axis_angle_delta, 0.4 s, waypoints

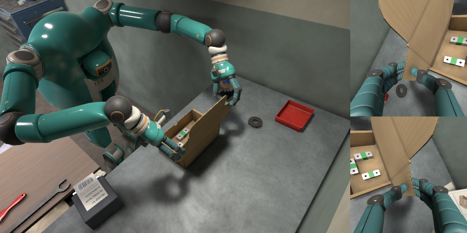R 664 -243 1022, 55 24 -80, 76 -55 35, 5, tips 0 -11 145, 12 10 146, -12 12 146. L 738 23 1021, 45 -50 -74, -89 -15 -44, 7, tips 0 12 144, 12 -11 145, -12 -12 146. Base. Camera 904 -580 1614, -39 57 -72, 88 47 -10

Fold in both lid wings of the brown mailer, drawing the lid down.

right position: 0.0 0.0 0.0; gripper: 0.0; thumb: 0.0 1.6 -0.9; index: 0.0 -1.2 -0.6; middle: 0.0 -1.3 -0.6
left position: 0.0 0.0 0.0; gripper: 0.0; thumb: 0.0 -0.8 -0.2; index: 0.0 0.4 -0.1; middle: 0.0 0.6 -0.2
base: 0.0 0.0 0.0
